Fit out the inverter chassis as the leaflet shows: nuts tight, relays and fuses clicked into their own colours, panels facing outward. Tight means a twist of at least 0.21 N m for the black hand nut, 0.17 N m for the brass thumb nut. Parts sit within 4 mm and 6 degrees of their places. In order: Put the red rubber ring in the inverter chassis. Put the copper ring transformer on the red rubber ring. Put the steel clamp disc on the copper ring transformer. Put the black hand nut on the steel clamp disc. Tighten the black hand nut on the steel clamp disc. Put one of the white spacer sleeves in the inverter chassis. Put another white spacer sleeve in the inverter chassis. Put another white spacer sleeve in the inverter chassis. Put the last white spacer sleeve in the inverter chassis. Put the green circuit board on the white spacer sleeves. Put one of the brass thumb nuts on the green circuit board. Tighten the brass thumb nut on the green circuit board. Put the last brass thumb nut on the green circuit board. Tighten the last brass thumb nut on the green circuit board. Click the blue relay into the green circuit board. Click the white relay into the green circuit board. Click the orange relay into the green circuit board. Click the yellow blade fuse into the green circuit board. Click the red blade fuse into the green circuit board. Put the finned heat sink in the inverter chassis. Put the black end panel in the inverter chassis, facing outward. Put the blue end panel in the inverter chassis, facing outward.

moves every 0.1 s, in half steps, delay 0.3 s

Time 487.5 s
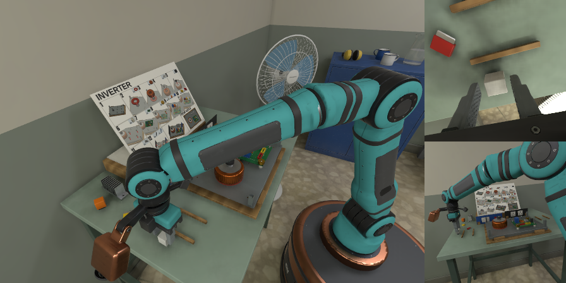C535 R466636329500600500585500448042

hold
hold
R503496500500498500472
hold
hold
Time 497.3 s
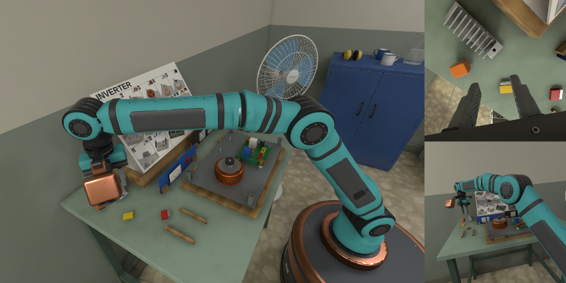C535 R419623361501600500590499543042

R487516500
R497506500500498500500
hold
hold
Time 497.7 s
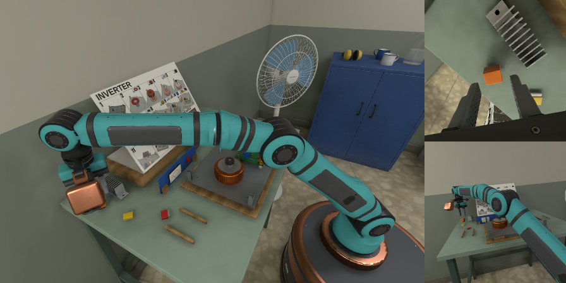C535 R409629360500600500586500550042

hold
hold
hold
hold
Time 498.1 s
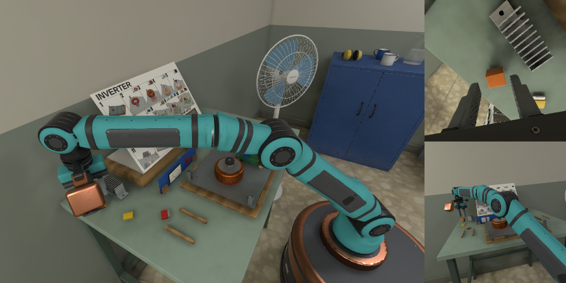C535 R408630360500600500586500551042

hold
R504494501
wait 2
R504512498
R505528497
R505538497
R504534498
R504526498
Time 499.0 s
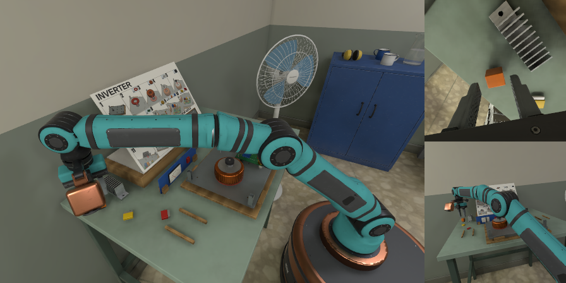C535 R409630360500600500586500551042

R503520500
hold
R503504500
hold
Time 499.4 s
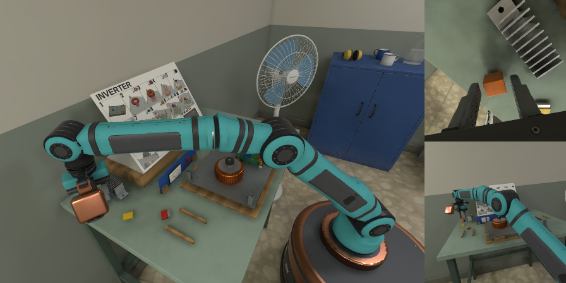C535 R409637360500600500586500551042

hold
hold
R503496500500500500472
hold
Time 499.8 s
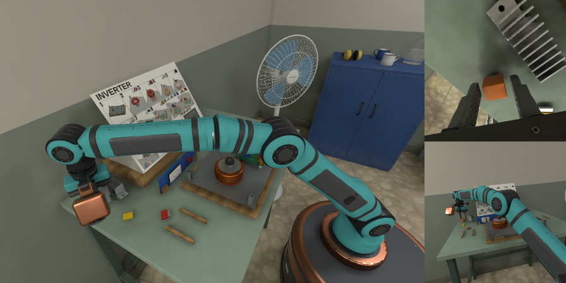C535 R409638360500600500586500551042

hold
hold
hold
hold
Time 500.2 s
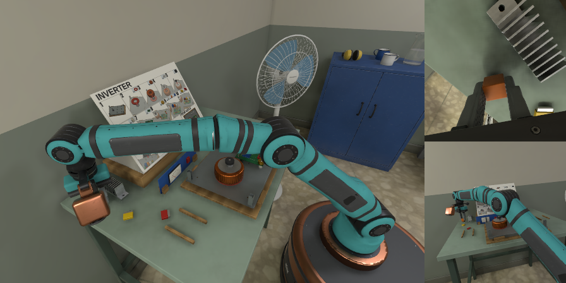C535 R409638360500600500586500551027

R507478498499502502500
R515460497499506502500
R544436498500514500500
R577426500500524500500
R610424508502530501500
R629426519502536501500
R641436532500536500500
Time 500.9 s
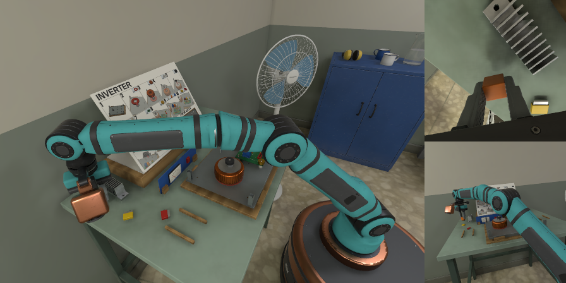C535 R412632359500600499588500547027

R642444543498536499500
R643452552498534499500
R643454558500534500500
R644460563500532500500
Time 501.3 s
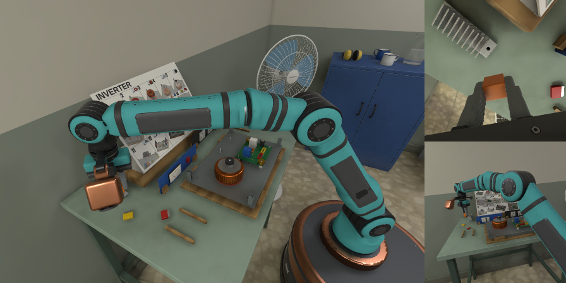C535 R433621363500600500596500528027

R645462567500532500500
R644468569500530500500
R643470573501530498500
R642474575501530498500
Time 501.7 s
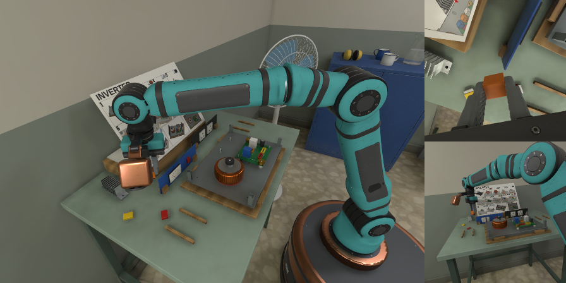C535 R456614373499600500600501509027

R642476577501530498500
R642480577500530500500
R642484577500530500500
R643488576500530500500
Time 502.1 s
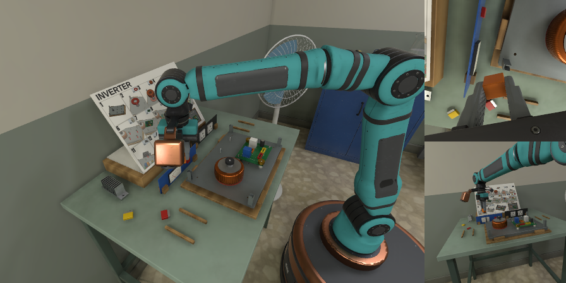C535 R480610385499600500600501491027

R643494576501530498500
R643502573501530498500
R641510572501530498500
R634524565500528500500
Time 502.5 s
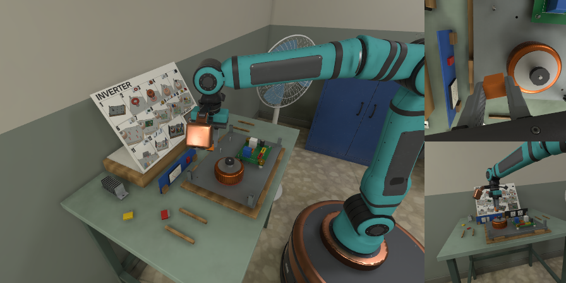C535 R503608398499600499597501474027

R619538558500526500500
R592552543501520498500
R565560529501514498500
R538552517
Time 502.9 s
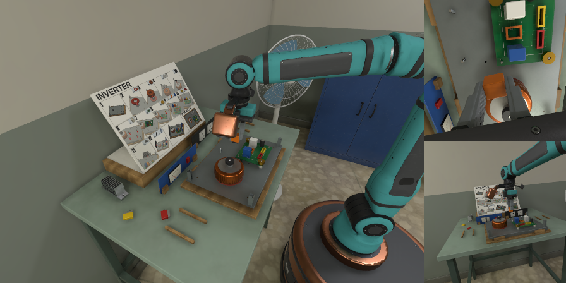C535 R526610410499600499591501458027

R519540509
R509522502500502500500
hold
hold
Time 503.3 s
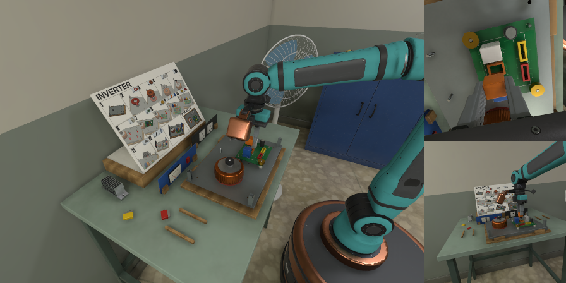C535 R536620415500600500587500451027

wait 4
R501502498501498498500
R500504497
R500508497
R501508498501500498500
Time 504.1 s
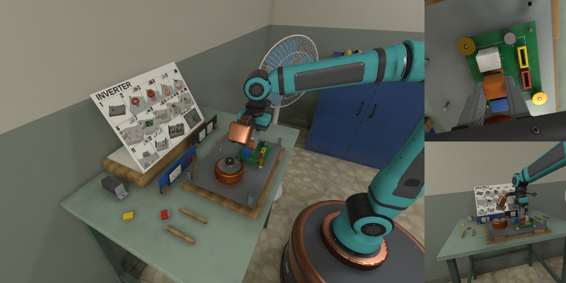C535 R536622416500600500587500450027

R503510500
R503510500
R501512498
R501512498
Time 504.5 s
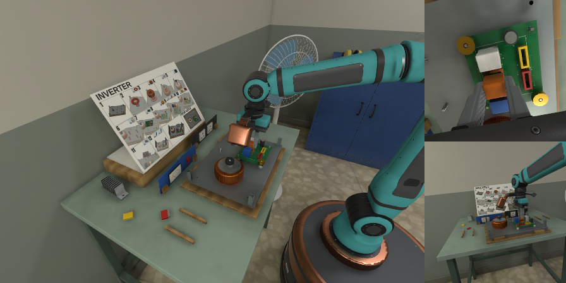C535 R536623416501600501587500451027

R501514498
R501516498
R501518498
R501516498
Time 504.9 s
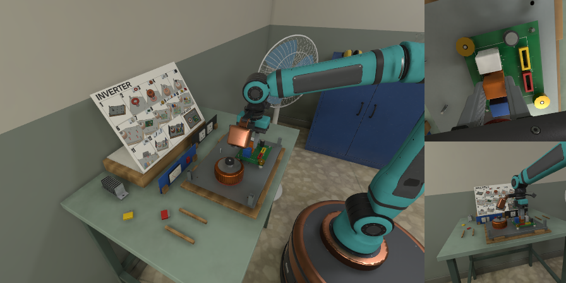C535 R536624416501600501587500451027

hold
hold
R501506498
R501498498
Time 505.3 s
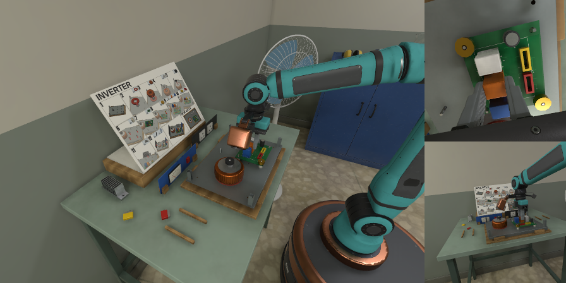C535 R536625416501600501587500451027

R501494498
hold
R501492498
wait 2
R503498500
hold
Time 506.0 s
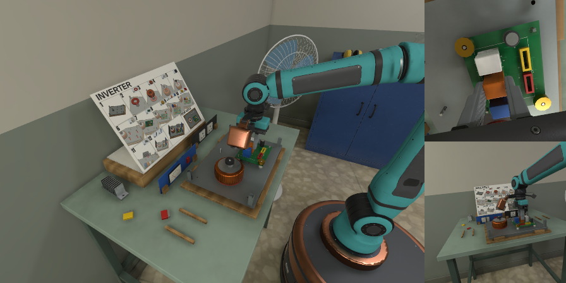C535 R536625416501600501587499451027

hold
hold
R503498500500500500514
R501498498500500500507
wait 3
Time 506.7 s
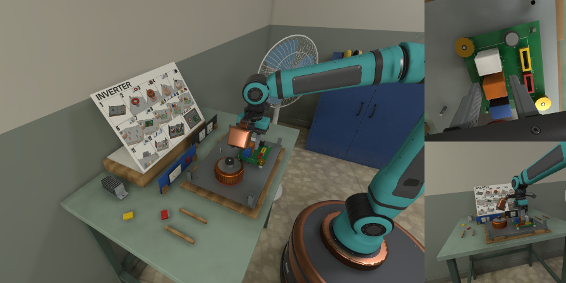C535 R536625416501600501587500451033

hold
R503476500
R500456497500502500500
R485438487496512502500
R464436471495526503500
R434444454492542506500
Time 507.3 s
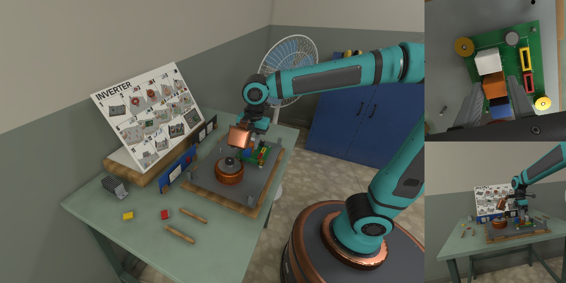C535 R536624415501600501587499451034

R412456440489556509507
R400468432488564514500
R393478429488568514500
R393484429490568515500
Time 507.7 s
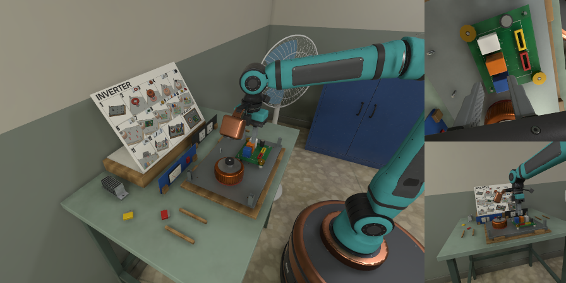C535 R529614410499600498578499438037

R391490427491570516500
R391494430494570519500
R391496430496570520500
R390498432497570521500
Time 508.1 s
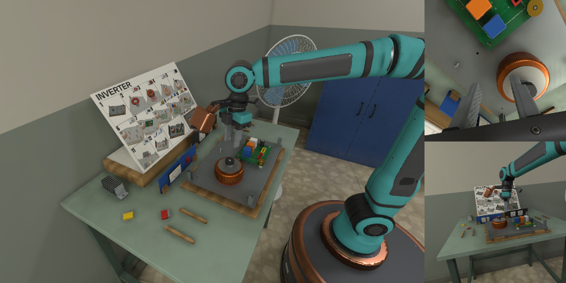C535 R511611399490599494549499413041

R390502432497570521500
R392506433500568521500
R393508434501568520500
R393510434504568520500
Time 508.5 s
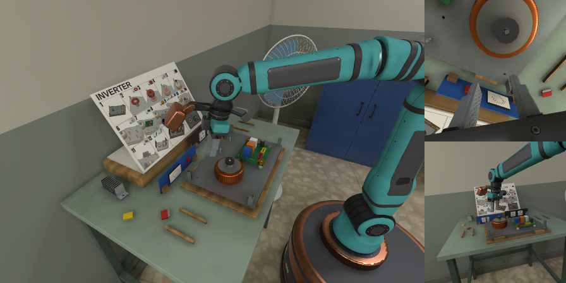C535 R493610387478598498510500400041

R395512435507570519500
R395516435507568519500
R396518437510568519500
R398520438511568518500
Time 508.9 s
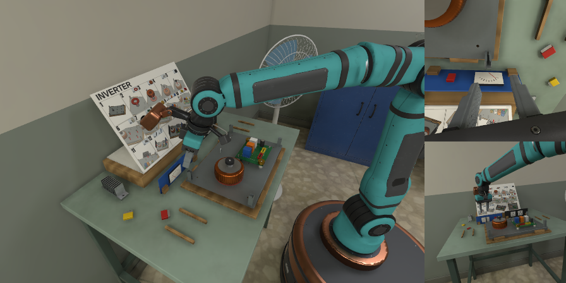C535 R475612376470595510470500405041

R399524439513568516500
R402530439512568513500
R406538440514566512500
R412544443515564510500
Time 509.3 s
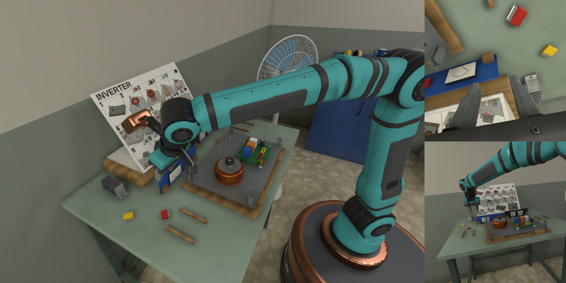C535 R457616366468591528435500424041

R420550449515558507500
R437554459512546505500
R454556471509534502500
R476548482506520502500
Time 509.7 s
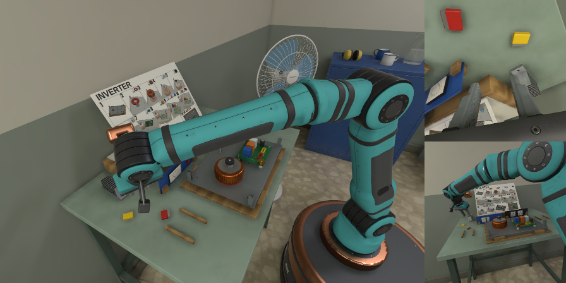C535 R441622356476586545411500453041

R489536491504510501500
R497520497502504501500
hold
hold
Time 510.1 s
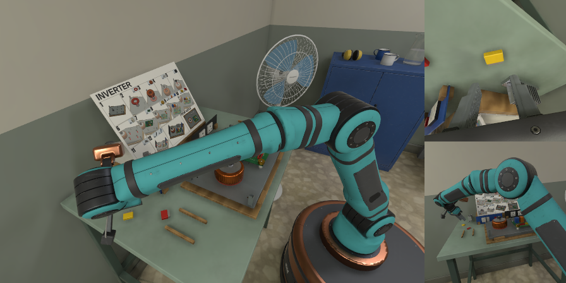C535 R433632351484583553404500471041

hold
R504510498
R504524498
R504530498
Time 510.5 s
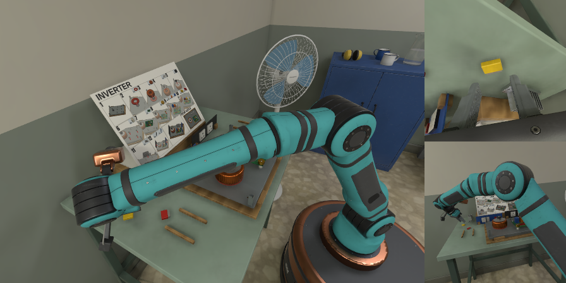C535 R433634351484583554404500472041

R504530498
R503522500
R503518500
R503510500
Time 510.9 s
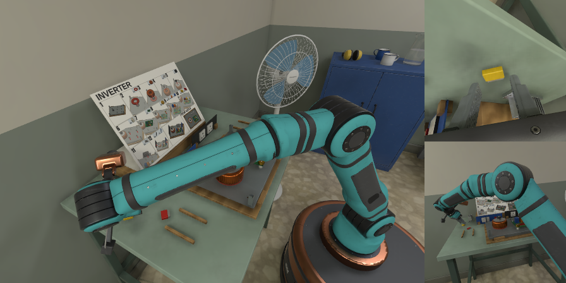C535 R433638350485583554404500472041

hold
hold
hold
R503498500500500500474
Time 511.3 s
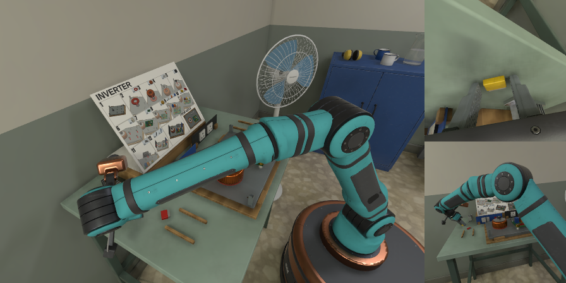C535 R433641350484583554404500472041

hold
hold
hold
hold
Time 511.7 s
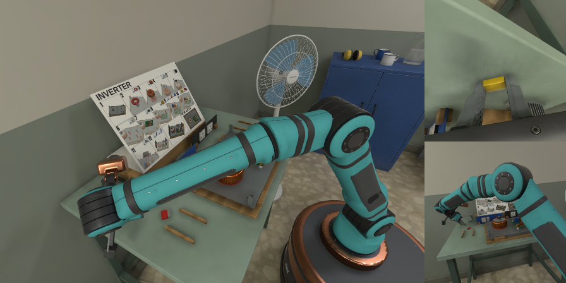C535 R433641350484583554404500472028

hold
R506478500498498499500
R515458497497492500500
R545438497491478498500
R578432496485462495500
R606438496481448491500
R620448495478438489500
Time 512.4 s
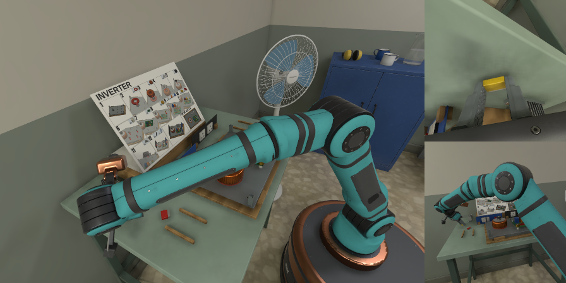C535 R434638350484583553405500470028

R625458496476434485500
R626464498477432483500
R628470502479430479500
R628472505480428477500
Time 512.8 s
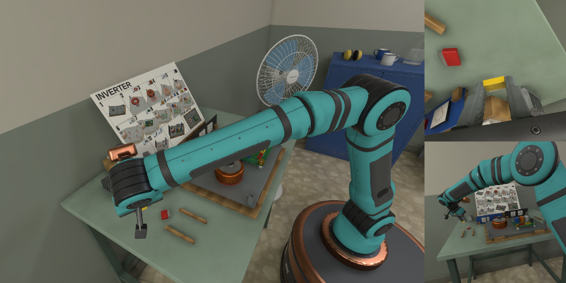C535 R451629350475589538418501443028

R628474510483426474500
R626476513487424473500
R623478519489424470500
R621480522492422469500
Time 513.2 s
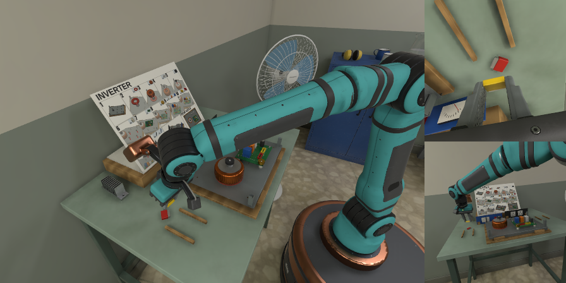C535 R472624350475595516448501415028

R618482528495422466500
R616482534499420465500
R614484540504418464500
R610484544509416465500
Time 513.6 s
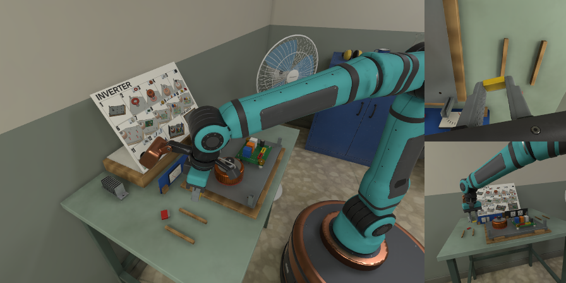C535 R492621354487599502490501401028

R604486550513416466500
R600486555517416468500
R595486561520416470500
R589486566525414471500
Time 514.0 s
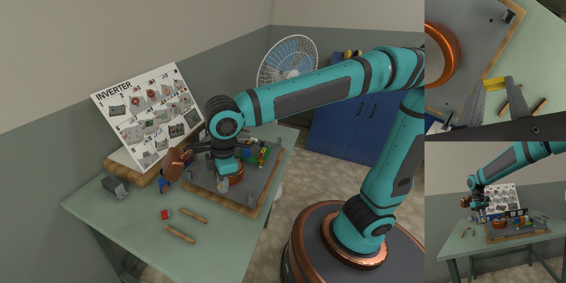C535 R510619360506600503537501407028

R582486571529414475500
R576488574532414478500
R569490576534414482500
R564490579535412488500
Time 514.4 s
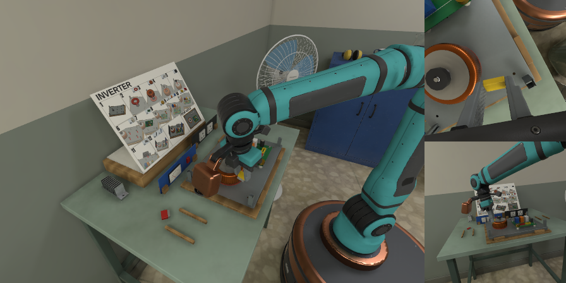C535 R526617370516597520577501436028

R556492580538412493500
R550492583538410499500
R544494580539410504500
R541496581538410509500
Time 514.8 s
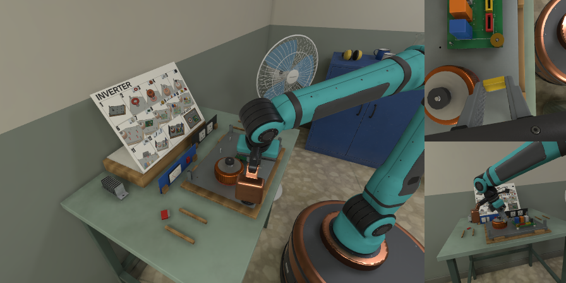C535 R537616383508589544598500482028

R536498578536410513500
R531502577534412516500
R528506572530416520500
R526510565526420522500
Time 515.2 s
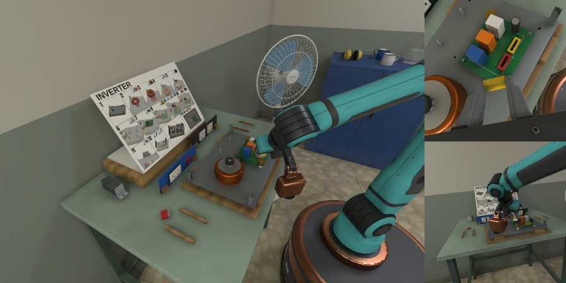C535 R544616397479578559594500533028

R522514554521432521500
R517518541516444519500
R511522528511462515500
R507522517506476511500
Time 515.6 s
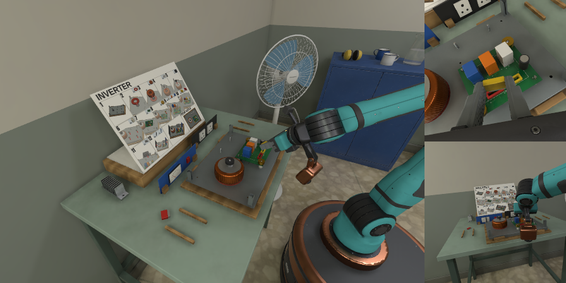C535 R548618409444564552568500573028

R503514508
hold
R500502500
hold
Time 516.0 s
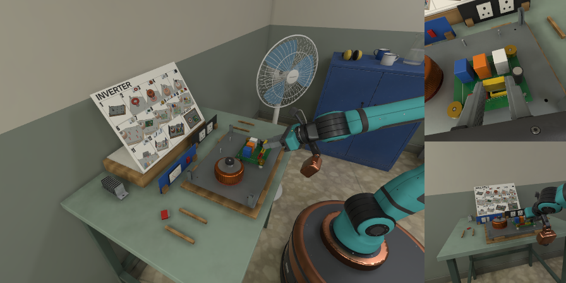C535 R550622414428556541550500587028

hold
hold
hold
hold
R496500499
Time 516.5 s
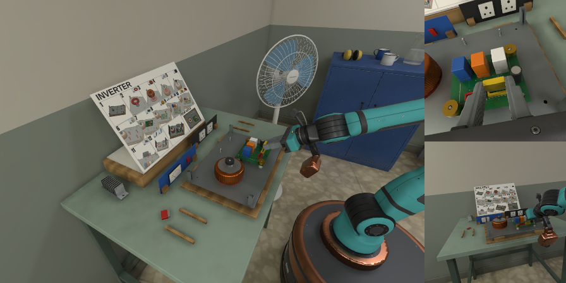C535 R550622414428556541549501587028

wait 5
R498502499
R497506500
R497508500
R498510499
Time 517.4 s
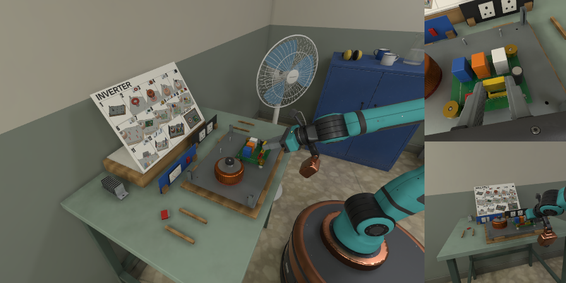C535 R550623414428556541549501587028

R501510498
R501512498
R500512500
R498514499
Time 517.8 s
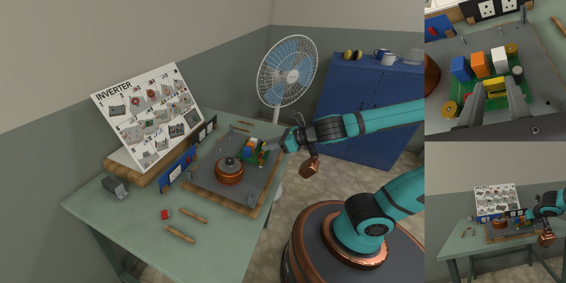C535 R549624414428556541549501587028

R498516499
R498518499
R498520499
R498518499
